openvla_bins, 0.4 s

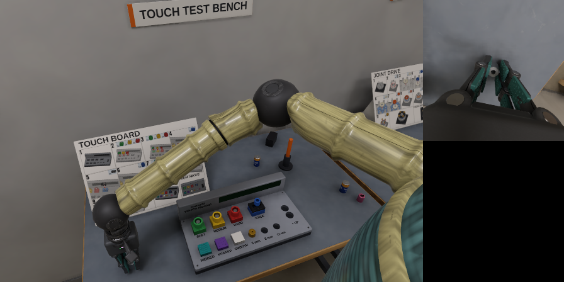R -240 356 799, 2 79 61, -95 21 -25, 19. Base. Camera 799, -1 -79 -61

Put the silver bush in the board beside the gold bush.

132 115 119 128 128 128 0 128 128 128
